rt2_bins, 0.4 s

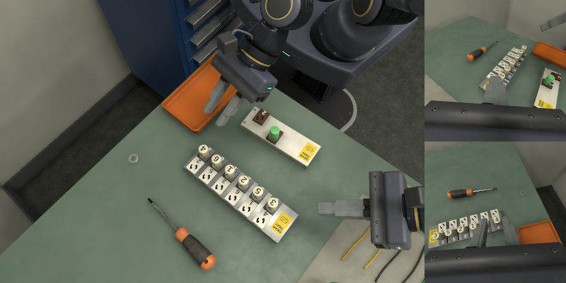R 491 165 171, 69 -1 -72, -1 -100 1, 27. L 465 423 152, 57 -65 -50, -75 -66 0, 0. Camera 671 431 737, -22 -36 -91, -77 63 -7

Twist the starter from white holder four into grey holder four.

1 128 128 128 128 128 128 193 128 128 128 128 128 128 255
